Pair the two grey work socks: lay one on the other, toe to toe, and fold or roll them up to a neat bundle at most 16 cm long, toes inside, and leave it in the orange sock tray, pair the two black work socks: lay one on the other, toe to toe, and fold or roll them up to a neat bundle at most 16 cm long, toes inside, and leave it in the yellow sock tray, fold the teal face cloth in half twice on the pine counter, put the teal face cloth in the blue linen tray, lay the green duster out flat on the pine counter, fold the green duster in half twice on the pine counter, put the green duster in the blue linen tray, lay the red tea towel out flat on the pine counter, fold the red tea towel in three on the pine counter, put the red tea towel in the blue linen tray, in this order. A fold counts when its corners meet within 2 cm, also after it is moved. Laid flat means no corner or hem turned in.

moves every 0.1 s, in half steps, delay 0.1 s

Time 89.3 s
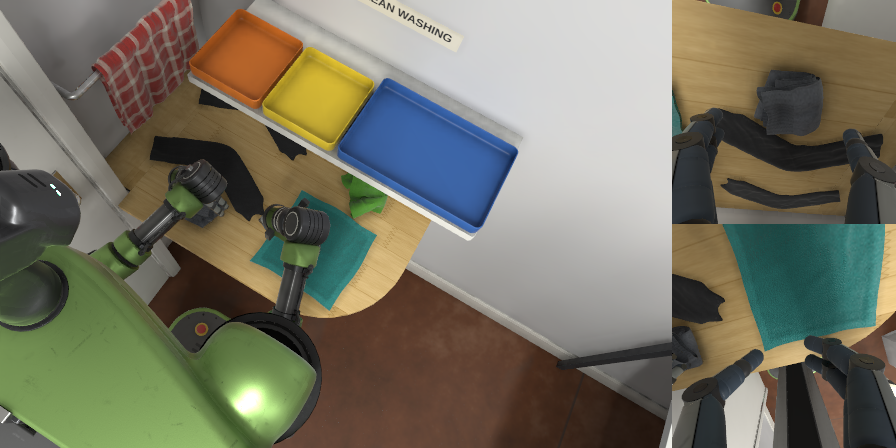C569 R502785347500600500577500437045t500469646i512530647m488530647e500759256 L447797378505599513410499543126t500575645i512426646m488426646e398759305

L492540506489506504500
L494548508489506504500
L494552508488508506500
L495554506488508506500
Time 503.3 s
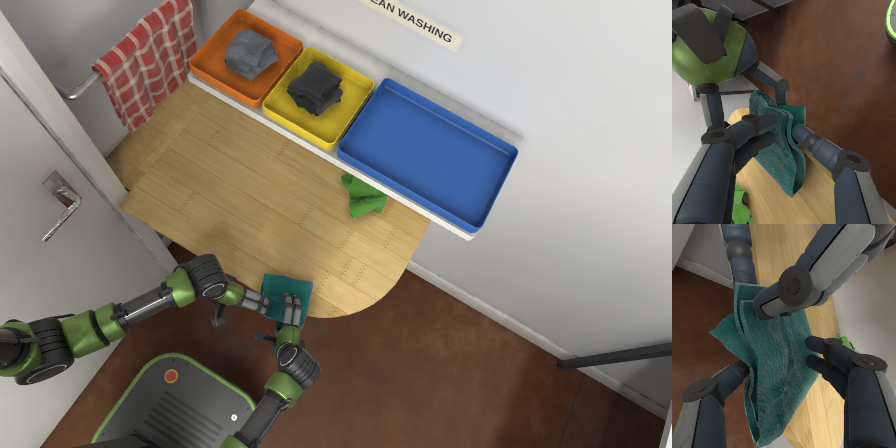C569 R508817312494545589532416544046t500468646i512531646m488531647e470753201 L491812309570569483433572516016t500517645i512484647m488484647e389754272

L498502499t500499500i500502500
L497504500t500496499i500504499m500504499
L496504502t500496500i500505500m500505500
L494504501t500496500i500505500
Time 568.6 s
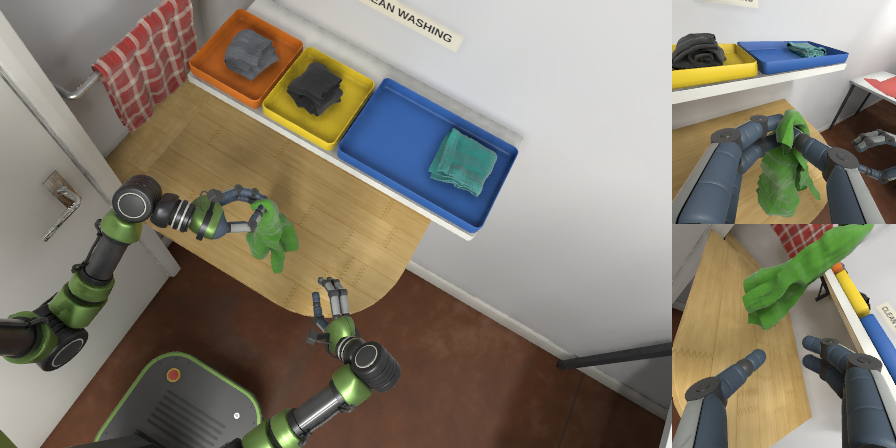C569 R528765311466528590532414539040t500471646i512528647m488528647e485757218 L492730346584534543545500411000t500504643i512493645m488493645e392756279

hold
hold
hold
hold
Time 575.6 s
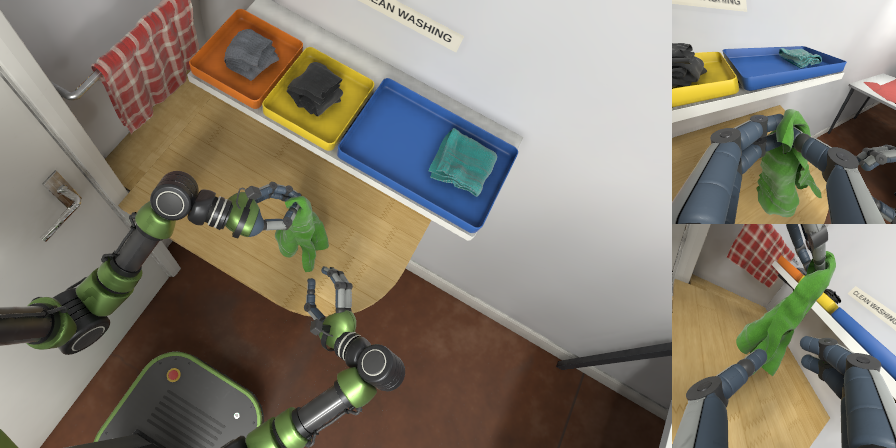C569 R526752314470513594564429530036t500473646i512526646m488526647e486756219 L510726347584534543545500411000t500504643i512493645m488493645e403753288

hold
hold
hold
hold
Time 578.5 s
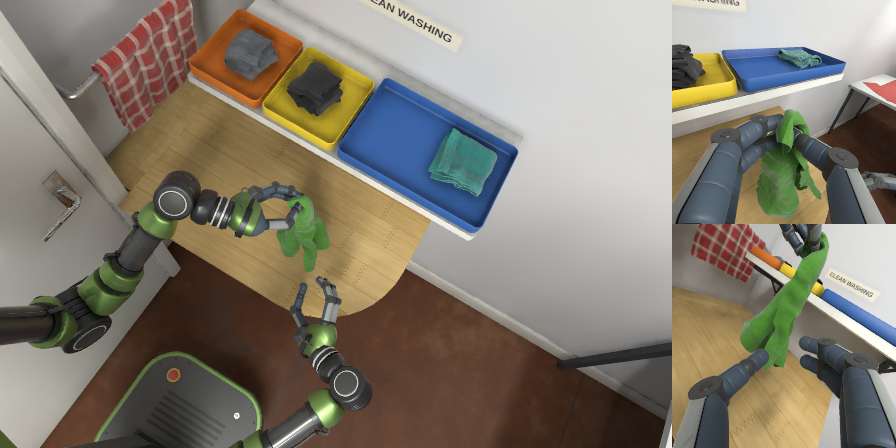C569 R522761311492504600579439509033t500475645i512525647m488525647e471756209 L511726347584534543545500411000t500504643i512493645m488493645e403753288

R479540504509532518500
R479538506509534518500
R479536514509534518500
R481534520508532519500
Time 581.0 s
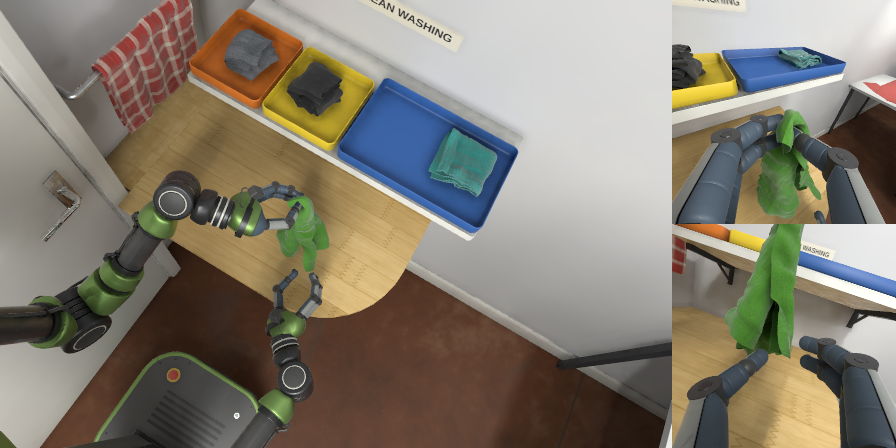C569 R517774320531497595587460470034t500474645i512525647m488525647e464753193 L511726347584534543545500411000t500504643i512493645m488493645e404753288

R510500523
R510500523
R510500523
R509500520
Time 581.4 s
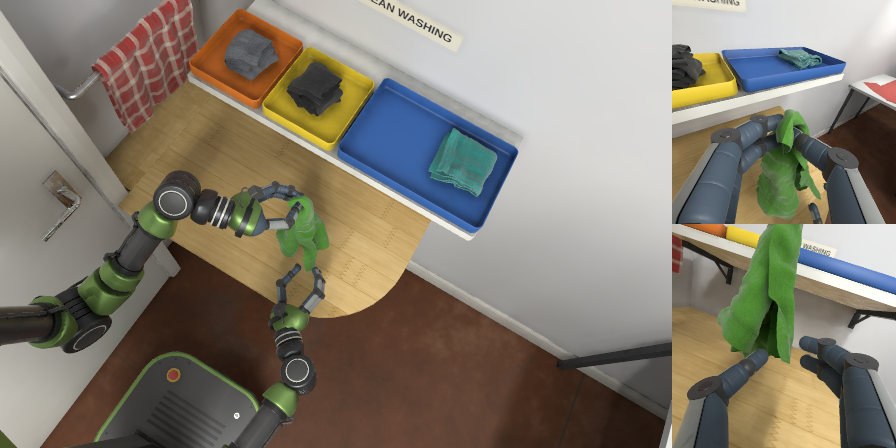C569 R519774324531497595587460470034t500474645i512525647m488525647e468754197 L511726347584534543545500411000t500504643i512493645m488493645e404753288

R506500515
R504500511
hold
hold
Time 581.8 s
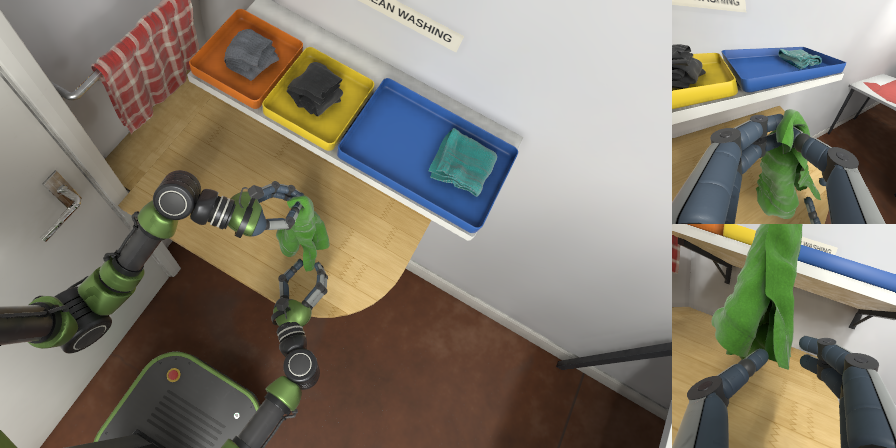C569 R520774326531497595587460470034t500474645i512525647m488525647e469754198 L511726347584534543545500411000t500504643i512493645m488493645e404753288

hold
Ri500499500m500499500
Rt500504499i500496499m500496499
Rt500502500i500498500m500498500
Rt500506499i500496499m500495499
Rt500502500i500498500m500498500
Rt500502500i500498500m500498500
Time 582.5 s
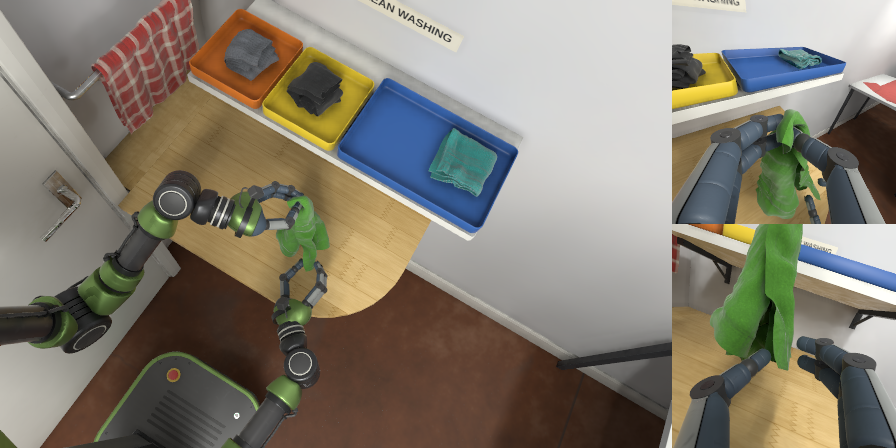C569 R520774327531497595587460470025t500478645i512521646m488521646e469754199 L511726347584534543545500411000t500504643i512493645m488493645e403753288

Rt500507498i500494499m500494499
Rt500501500i500499500m500499500
Rt500506499i500495499m500495499
Rt500499501i500500501m500500501
Rt500505499i500496499m500495499
Rt500500501i500500501m500499500
Rt500505499i500496499m500496499
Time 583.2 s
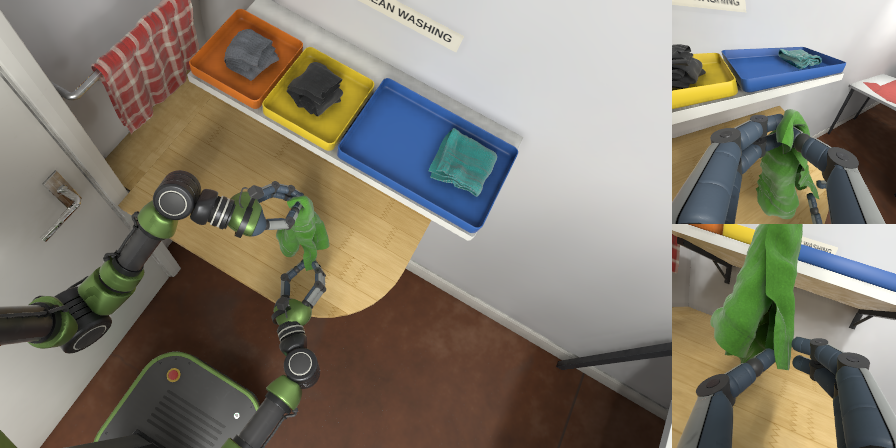C569 R520774327531497595587460470014t500484644i512516646m488515646e469754199 L511726347584534543545500411000t500504643i512493645m488493645e404753288

Rt500499501i500500501m500500501
Rt500505499i500495499m500495499
Rt500499500i500500501m500501500
Rt500504499i500497499m500497499
Rt500502502i500497501m500498501
Rt500501501
Rt500502501i500496501m500497501
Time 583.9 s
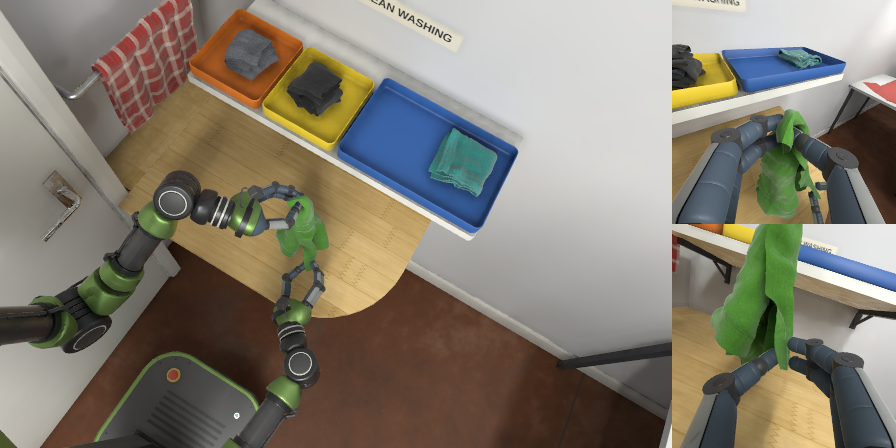C569 R520774327531497595587460470006t500488645i512512646m488511646e469754199 L511726347584534543545500411000t500504643i512493645m488493645e404753288

Rt500504500i500495500m500496500
Ri500494500m500495500
Rt500504500i500494500m500495500
Rt500504500i500494500m500495500
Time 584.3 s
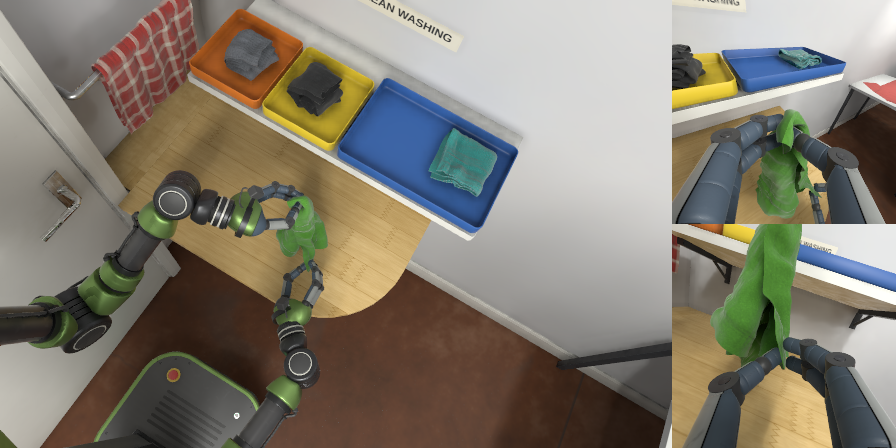C569 R520774327531497595587460470000t500491646i512507647m488507647e469754199 L511726347584534543545500411000t500504643i512493645m488493645e404753288

Rt500505500i500493499m500494500
Rt500502499m500493499
Rt500508496i500492496m500493497
Rt500514493i500488494m500490495
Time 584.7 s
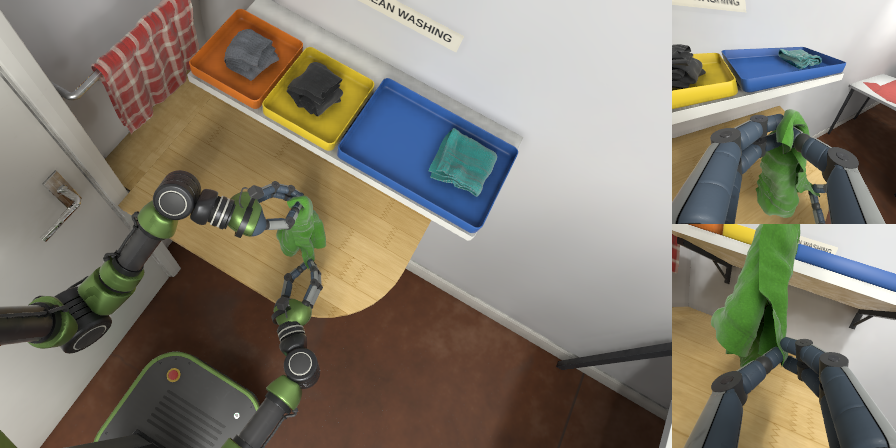C569 R520774327531497595587460470000t500491646i512504648m488503647e469754199 L511726347584534543545500411000t500504643i512493645m488493645e404753288

Rt500520490i500485492m500487493
Rt500519491m500488494
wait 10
R504494495500500497500 L496498499500502500500
R511488493498498496500 L494500501
R520478488495496493500 L493502502501502498500
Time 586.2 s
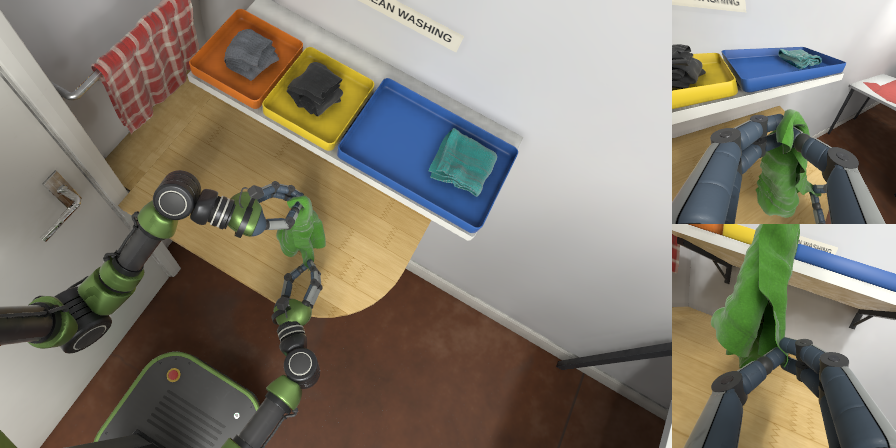C569 R521774326531497595586459471000t500493646i512504647m488502646e469754199 L510726347584534542545500411000t500504643i512493645m488493645e403753288

R527468486492494491500 L490504502
R532458482492492488500 L486508504501502496500
R538452482490490487500 L485508506
R541446482489490486500 L484510507501504496500
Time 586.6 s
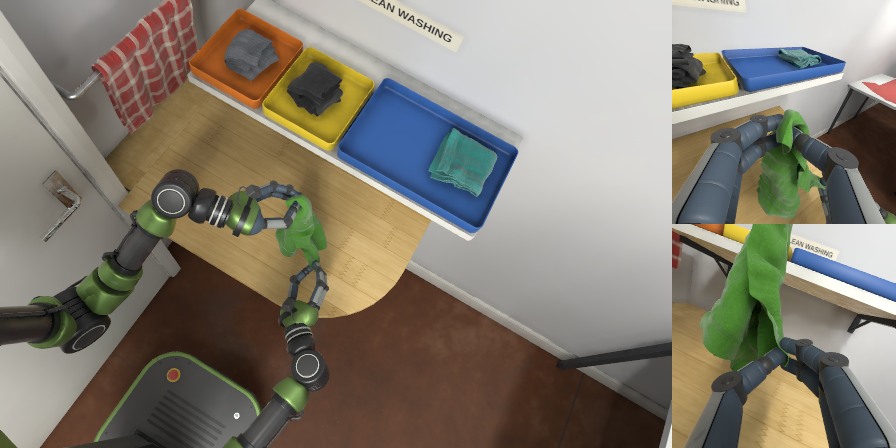C569 R525769324528499596585454475000t500493646i512504647m488502646e469755201 L509727348585533541544500410000t500504643i512493645m488493645e402753287

R539444483489490486500 L484510507
R535444485489490486500 L485512506503504497500
R530442488490490484500 L486512504
R526440493490492484500 L486514504
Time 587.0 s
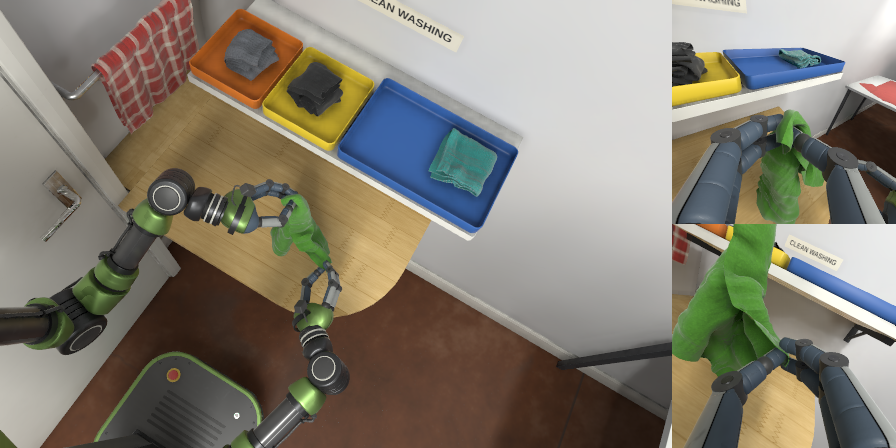C569 R531761322522503598583446483000t500493646i512504647m488502646e471756206 L507729349586531540542500409000t500504643i512493645m488493645e400754287

R524438496490494484500 L485514506501502498500
R521436499493496484500 L483516505501504498500
R520434501493498484500 L483518505501504496500
R520432504494498485500 L485518503
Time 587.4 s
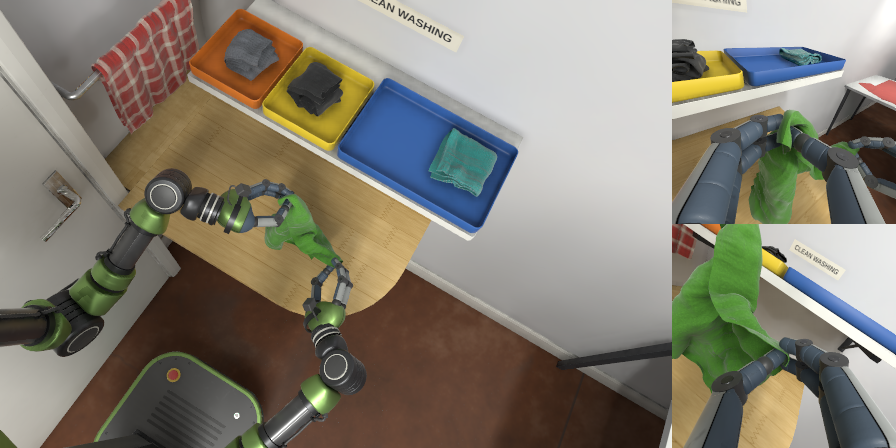C569 R534753322519506598579440488000t500493646i512504647m488502646e474756209 L505731350587530539541500409000t500504643i512493645m488493645e399754286

R519432505494498485500 L483520502
R519430508494496485500 L484520500501502498500
R518432510493496484500 L487520500501502498500
R517432511493498484500 L489518501503504497500
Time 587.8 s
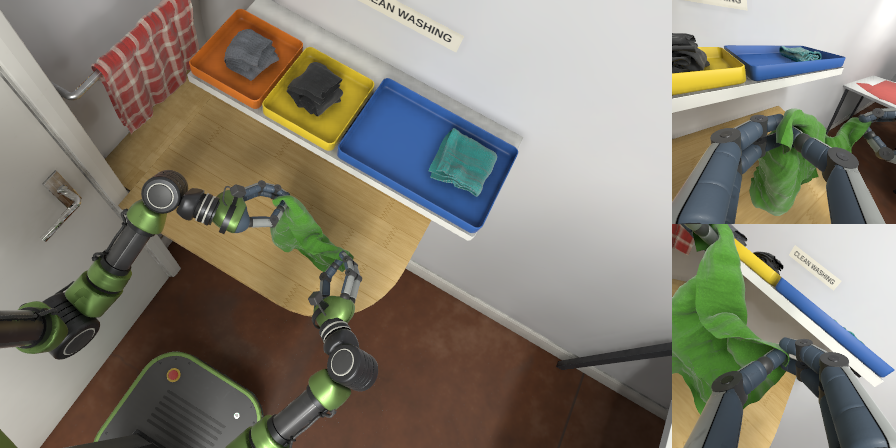C569 R538741323518508598573432492000t500493646i512504647m488502646e481757215 L503734350588529538540500408000t500504643i512493645m488493645e397755284

R513434513493498484500 L490518500
R507434513494498485500 L493518497
R502434517494498485500 L494516495501502498500
R496434520496498486500 L497514495501502498500
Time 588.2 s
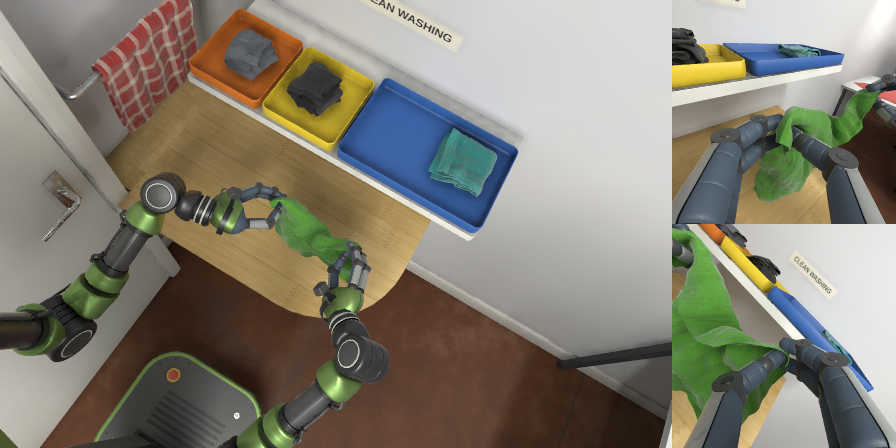C569 R540733325518510598568426496000t500493646i512504647m488502646e486756220 L502737351589528537538500408000t500504643i512493645m488493645e396755284

R493434525496500486500 L498514493501502496500
R487434528496500486500 L501514493501504496500
R483436530494500485500 L501514493
R479438532495498483500 L501514493
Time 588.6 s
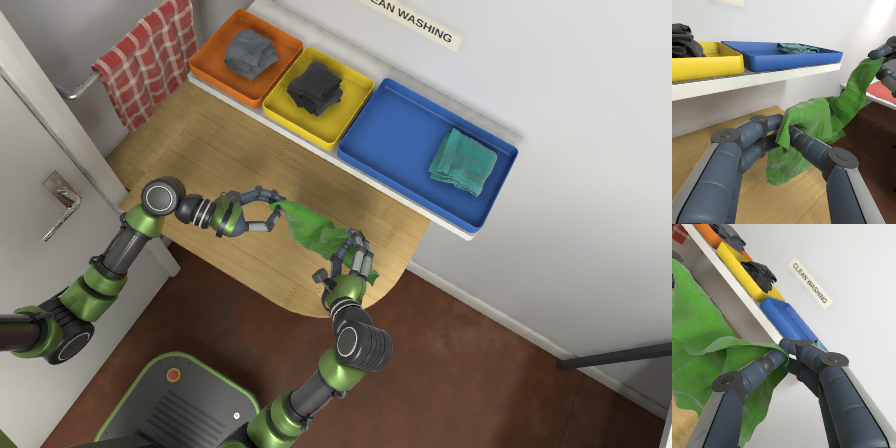C569 R540723328518512598562422498000t500493646i512504647m488502646e492755226 L502739350590526536537500407000t500504643i512493645m488493645e395755282

R475440534495498483500 L501514493501502498500
R472444534495498483500 L503516493501502498500
R469448534496500486500 L506518492503504497500
R467454535494500485500 L510520490501504496500
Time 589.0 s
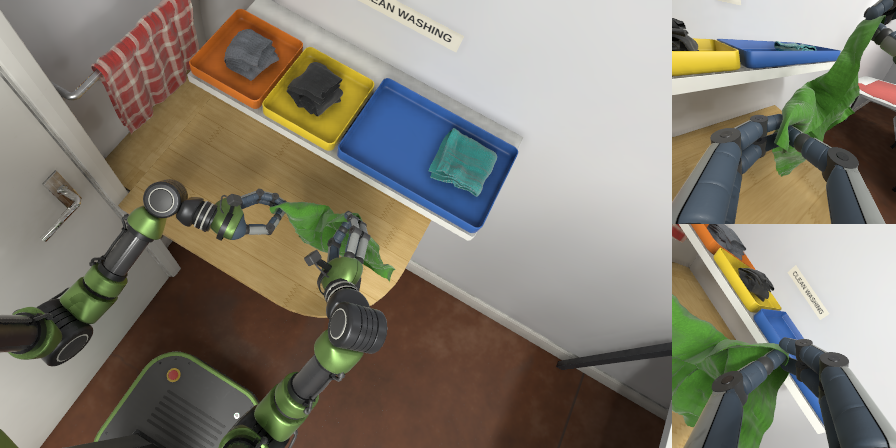C569 R536713335518513597554416501000t500494646i512504647m488502646e497753236 L502742349590525535536500407000t500504643i512493645m488493645e394755281

R464458535495500483500 L516522487501506496500
R462464534495500483500 L520524485501504496500
R464470532496500486500 L524524483501504496500
R467478528498500490500 L523520485501504496500
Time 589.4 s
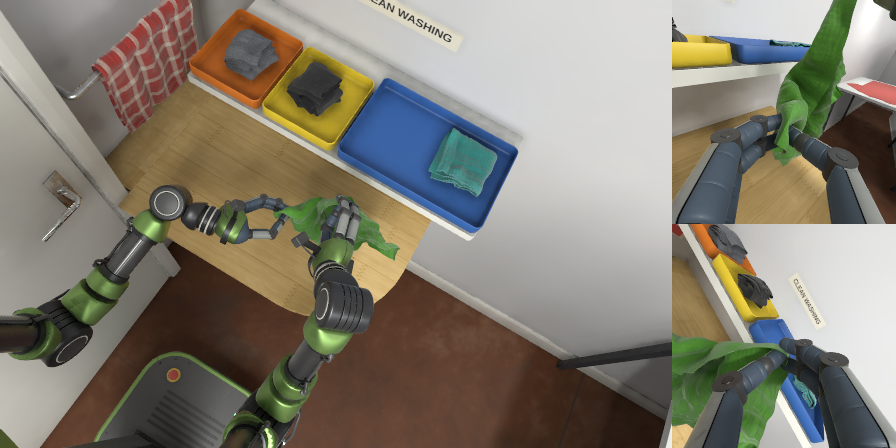C569 R531707340519514597548412503000t500494646i512504647m488502646e499751241 L505745347592523533534500406000t500504643i512493645m488493645e394755281

R474484520499500492500 L519514487
R483490512
L504504495
hold
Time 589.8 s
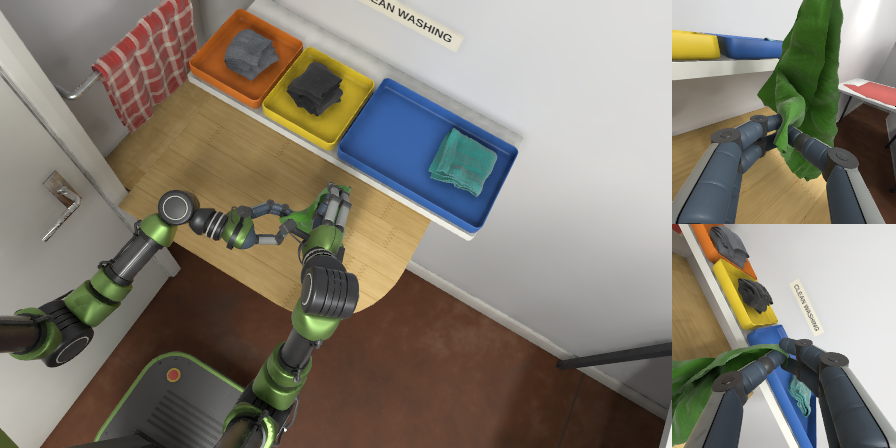C569 R527704344520514597543410504000t500494646i512504647m488502646e498750246 L508748346593521531532500405000t500504643i512493645m488493645e395755281

L500500497
hold
hold
hold
